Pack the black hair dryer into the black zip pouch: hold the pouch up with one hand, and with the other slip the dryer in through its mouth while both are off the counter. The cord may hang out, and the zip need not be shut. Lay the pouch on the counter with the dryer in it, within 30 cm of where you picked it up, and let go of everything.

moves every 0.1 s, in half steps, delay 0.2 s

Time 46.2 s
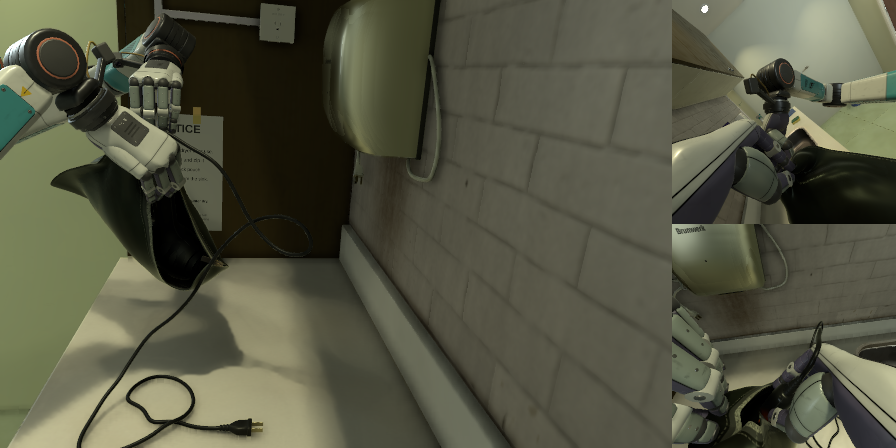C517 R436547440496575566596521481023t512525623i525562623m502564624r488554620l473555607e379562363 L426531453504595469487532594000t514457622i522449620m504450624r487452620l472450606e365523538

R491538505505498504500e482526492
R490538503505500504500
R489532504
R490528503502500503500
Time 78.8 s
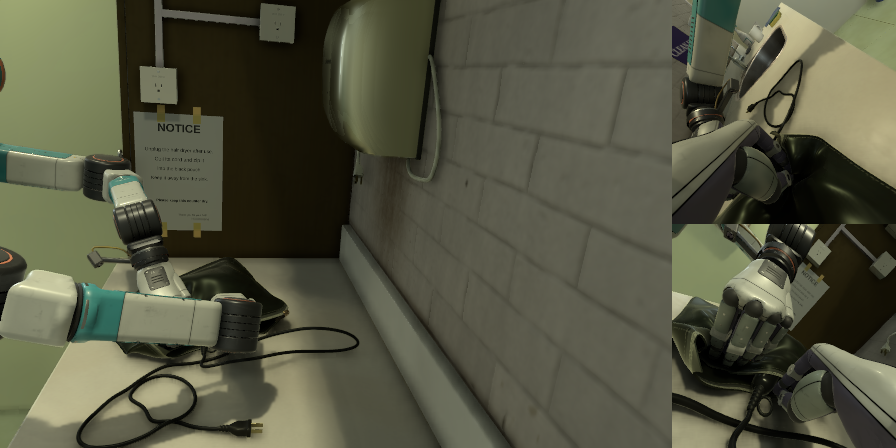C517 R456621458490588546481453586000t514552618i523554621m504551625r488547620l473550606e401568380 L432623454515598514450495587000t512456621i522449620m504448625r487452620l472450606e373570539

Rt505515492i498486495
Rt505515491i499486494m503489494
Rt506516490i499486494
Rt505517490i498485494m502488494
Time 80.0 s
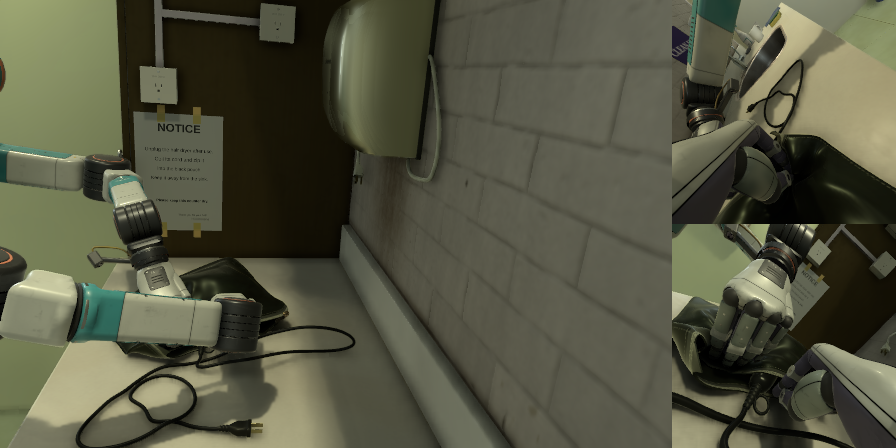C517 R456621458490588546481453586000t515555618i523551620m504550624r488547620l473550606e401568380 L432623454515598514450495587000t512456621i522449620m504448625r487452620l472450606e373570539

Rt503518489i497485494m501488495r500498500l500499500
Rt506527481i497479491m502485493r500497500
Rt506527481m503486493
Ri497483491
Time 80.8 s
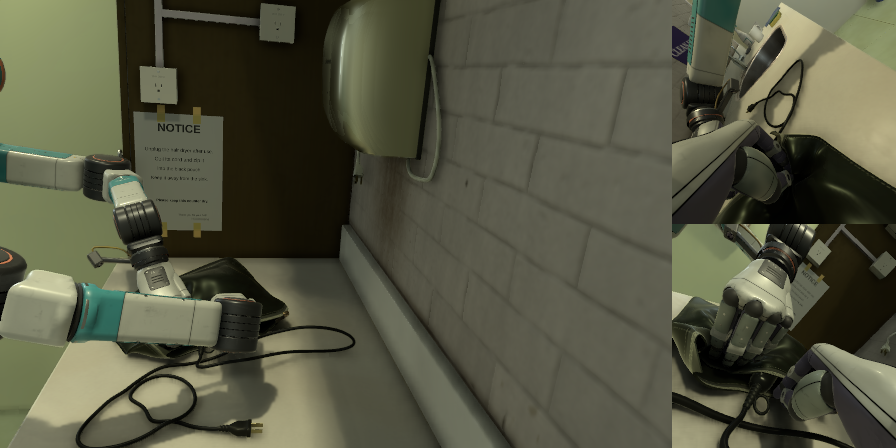C517 R456621458490588546481453586000t513557616i521549619m503549624r488548619l472550606e401568380 L432623454515598514450495587000t512456621i522449620m504448625r487452620l472450606e373570539

Rt498487504i501503501
Rt498491503i501501501m500501500
Rt497491503
Ri502502501
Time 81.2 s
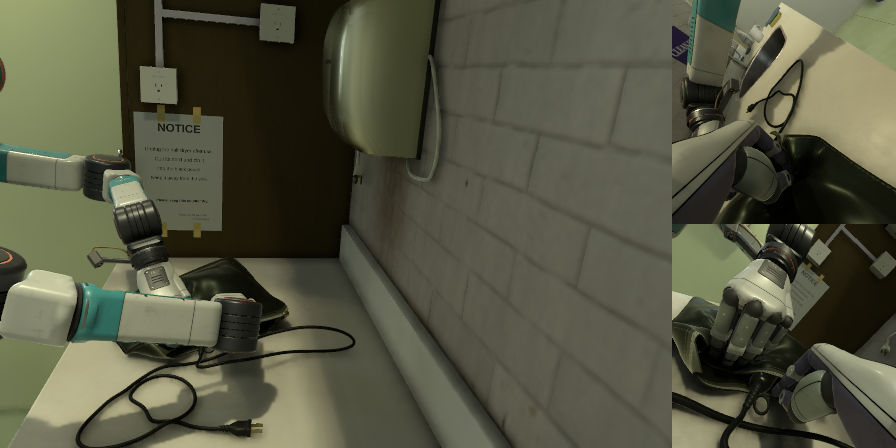C517 R456621458490588546481453586000t514555616i524550620m503550622r488552619l472554607e401568380 L432623454515598514450495587000t512456621i522449620m504448625r487452620l472450606e373570539

Rt497491503
Rt496492502m499502501
Ri502503501
Rt496492502
R500498500
R501496497t496492503
R501492495t495492503
R501486490i501502501
R504480486i501501500 L500504500
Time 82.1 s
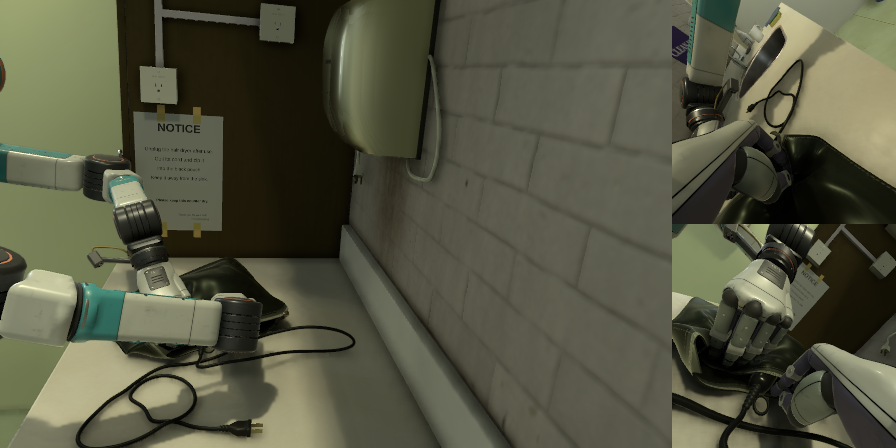C517 R456621458490588546481453586000t514553615i525550620m503549622r488552619l472554607e401568380 L432623454515598514450495587000t512456621i522449620m504448625r487452620l472450606e373570539

R504474484 L500502500499500503500
R506466478t495492502i500501500 L502496499498500504500
R507460473m499503502 L505488497495500503500
R509454467 L507482496494500501500
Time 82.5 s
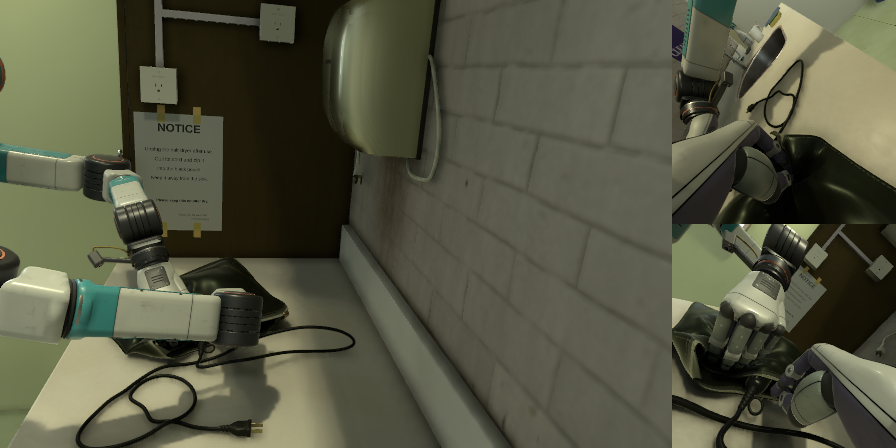C517 R457617455490588546481453586000t514553615i525549619m503549622r488552619l472554607e400567379 L432623454514598514450495587000t512456621i522449620m504448625r487452620l472450606e373570539

R509448467t495492503i501502501 L507478496494500501500
R508448463498502501500t495489504i501504501m499507502r499504501l499503501 L507478496493498504500
R509448456496506500500t494474506i503515504m498520504r499514502l498514501 L505480497493498504500
R507450449495508499500t494460505i503531504m497536504r499530502l498526500 L503484498t508469480i497519491m501513493r500498500l500498501
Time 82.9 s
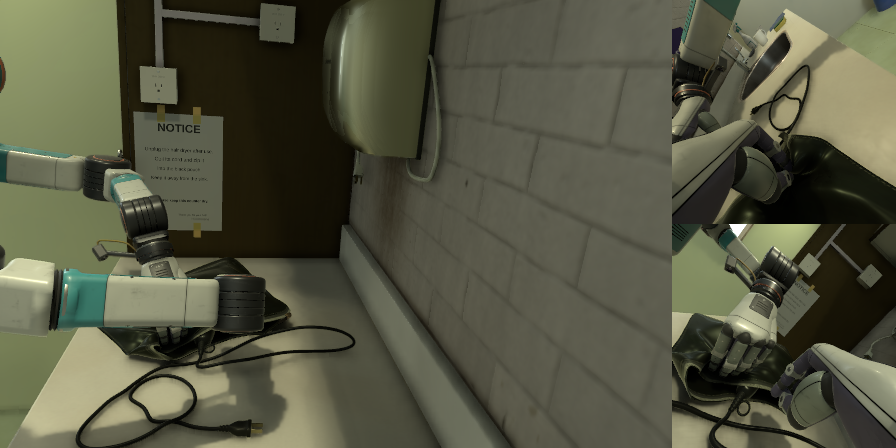C517 R459607448491588546481453586000t514552614i525549619m503548622r488552619l472554607e398564377 L434619453512599510450498587000t512456621i522449620m504448625r487452620l472450606e373570539

R506452443493512500500t497457503i501531503m499533501r500530500l500532496 L503488501497500499500t505488492i499503498m500499497r499490501l497490502
R506454439491516501500t502471500i499528499m501523498r501520498l502523496 L502494499t503514501i500485503m500484499r499476501l498480502
R504456435491516501500t503486500i498514499m503512497r501509498 L500498500498500501500t503524501i500481503m501481499r499474501l500478501
R506456434490516499500t503495501i498508500r501507499l501504498 Lt504528502i498477502m502483499r501484499l501486500
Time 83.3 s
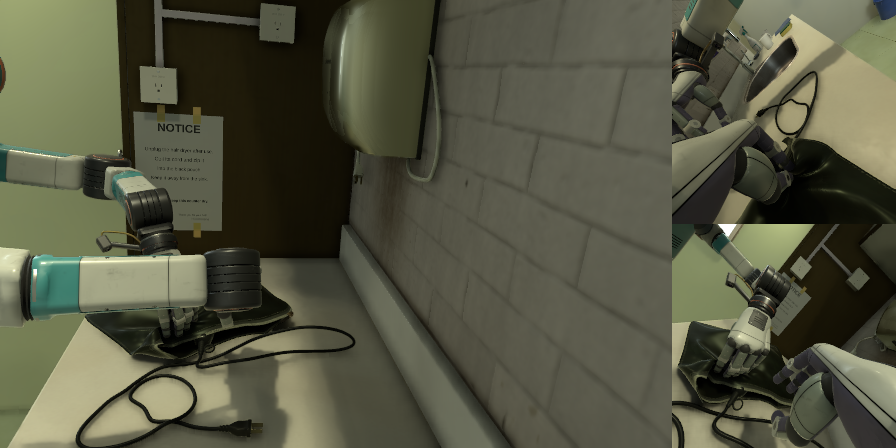C517 R461596437494590543487457589045t509518620i528575624m500579626r486578622l470578607e394562373 L435616452511599506450500586000t512456621i522448620m501447625r487449620l472447607e373569539

R505454432490518499500t502499501i497503500m502502499r500505499 L500500500t501517501i499487501m502489499r501493498l501491499
R504456435490518499500t502500501i497501500 Lt500506500i499495500m501495499l501495499
R504462444491516501500t502501501i497500500
R503472461493512500500 Lt499499500
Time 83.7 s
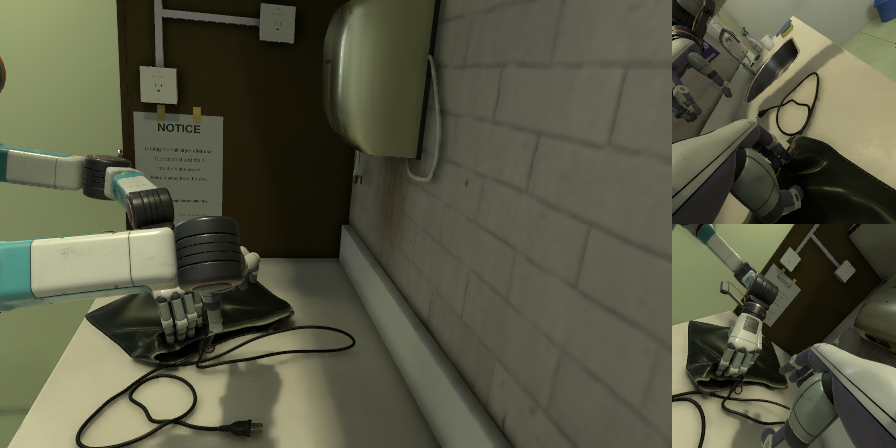C517 R462586422499593536499464593072t512504621i525591623m503591623r488589620l472590604e388559368 L435616452510599505450500586039t516480622i521425623m504427623r487426620l471426608e373569539

R502482476496506500500 Lt500499500
R501490486497504499500i499499500 L498492501t500502500i500497500m500497500r500497500l501497500
L499484498t500506500i500493500m500494500r500493500l500494499
Rt501500500 L499474498t500509500i500490500m500491500r500490500l500492498
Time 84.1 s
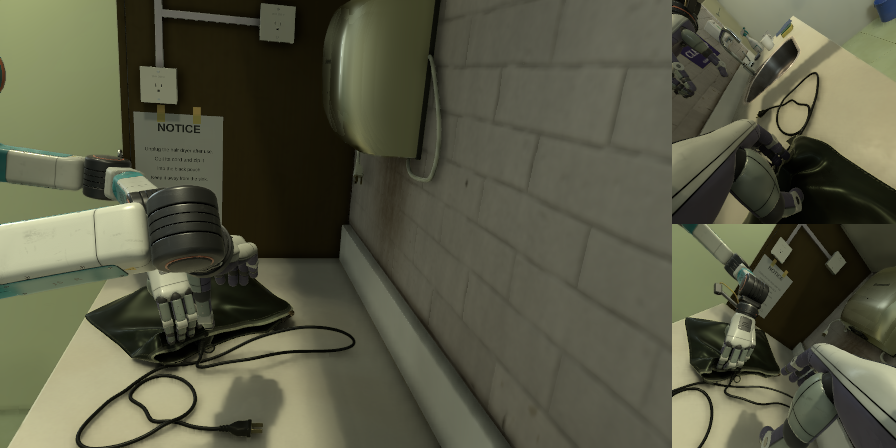C517 R463580412502595531508469595071t514505622i522591623m504591623r487590619l472590604e386558367 L435616452510599505450500586040t515481622i521425623m504425623r487425619l472423607e373569539

L496464498
L496458498e503468501
L496454498t500502500m500498500e503454498
L497446495e501450497
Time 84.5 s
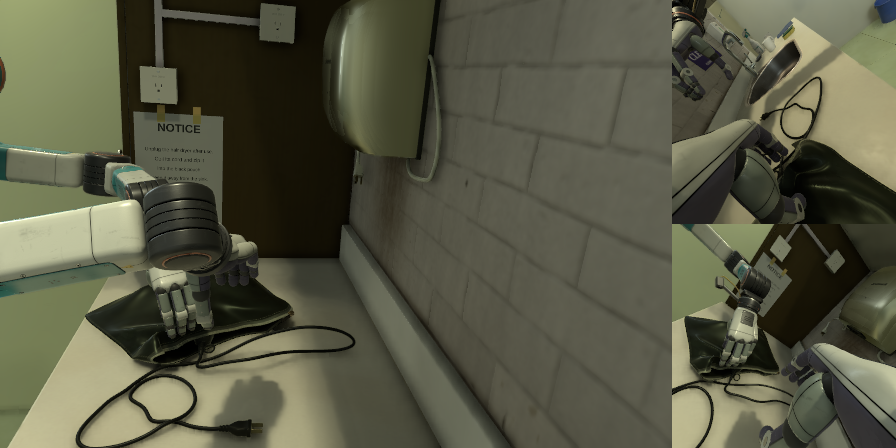C517 R463579411503595531509469595070t514505622i521590623m504591623r487590619l472590604e386558367 L435610452510599505450501586057t515488622i521416623m504417623r487416619l472415606e373567539

L496436493497500502500e500442496
L496426493495500503500e496438498
L499418494494500501500e494432497
L499420494494500501500e493442492
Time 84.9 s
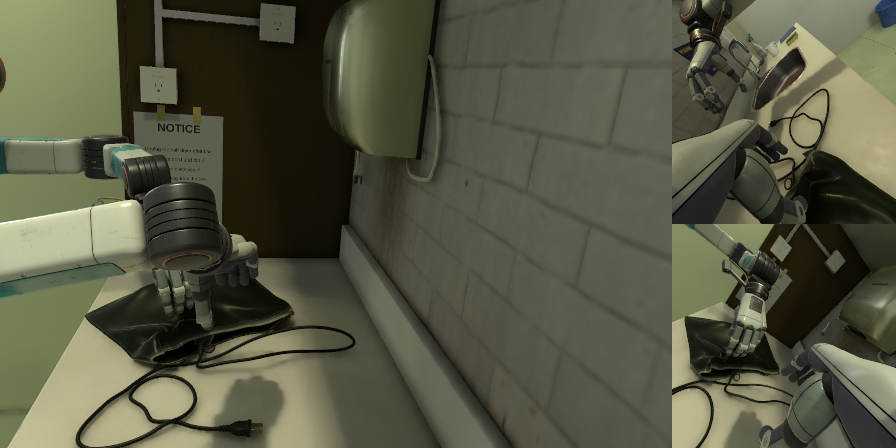C517 R463579411503595531509469595070t515505622i521590623m504591623r487590619l472590604e386559367 L434598451509599504450501586060t515490622i521415623m504415623r487414619l472414605e374555538

L497430495e490448494
L497448495497500502500e492458493
L498464497e494474494
L499480498e496488498
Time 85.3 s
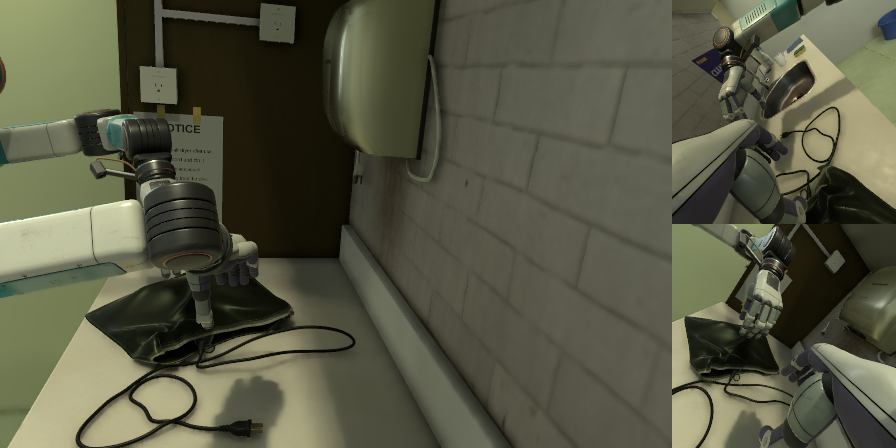C517 R463579411503595531509469595070t515505622i521590623m504591623r487590619l472590604e386559367 L433581449509600501450504586060t515490622i521415623m504415623r487414619l472414605e372542537

L499492498
hold
hold
hold
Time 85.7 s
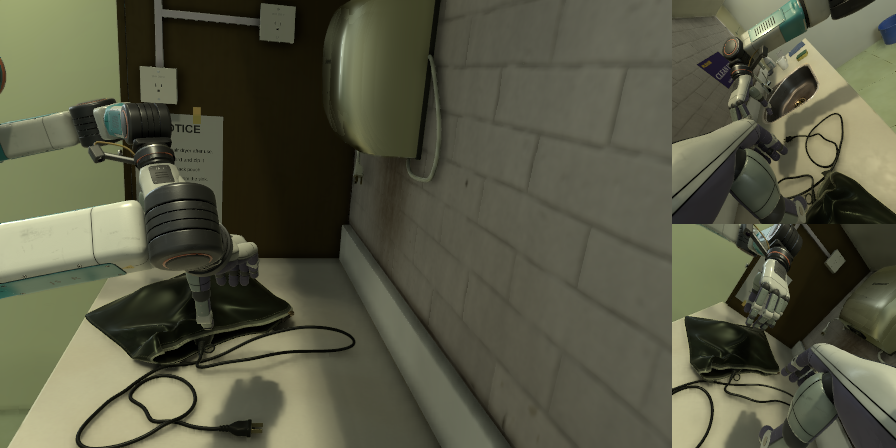C517 R463579411503595531509469595070t515505622i521590623m504591623r487590619l472590604e386559367 L433576448508600500450504586060t515490622i521415623m504415623r487414619l472414605e371538536

hold
hold
hold
L500500500
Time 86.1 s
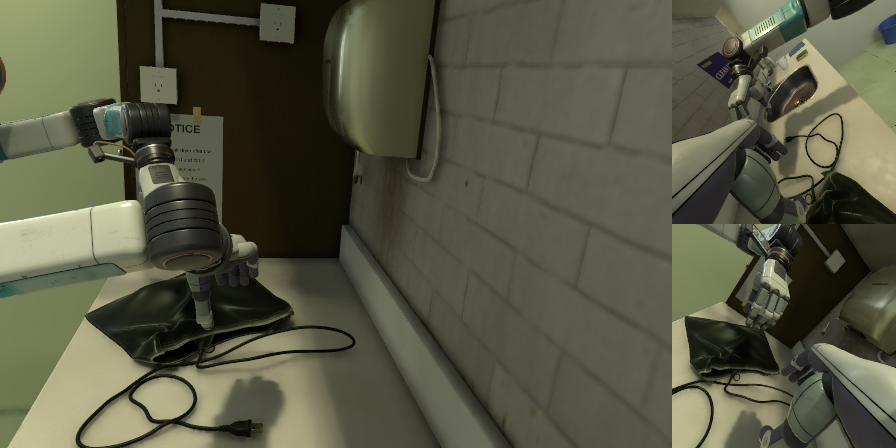C517 R463579411503595531509469595070t515505622i521590623m504591623r487590619l472590604e386559367 L433576448508600500450504586060t515490622i521415623m504415623r487414619l472414605e371538536

hold
hold
hold
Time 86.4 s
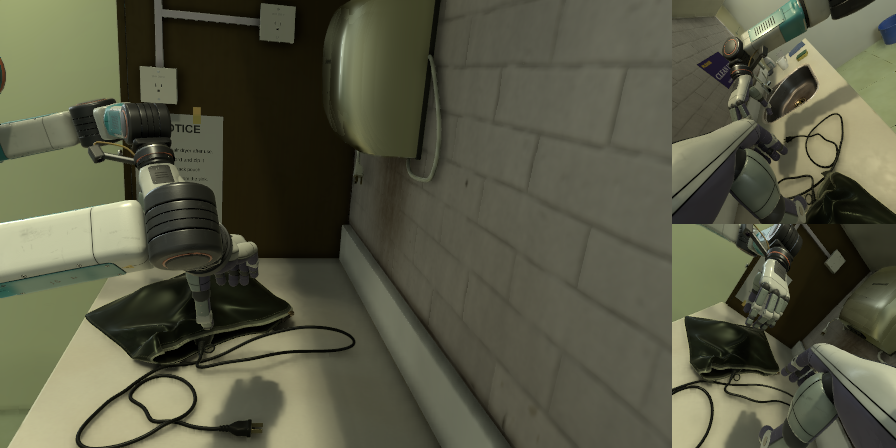C517 R463579411503595531509469595070t515505622i521590623m504591623r487590619l472590604e386559367 L433576448508600500450504586060t515490622i521415623m504415623r487414619l472414605e371538536

hold
hold
hold
hold
hold
L500498500
done
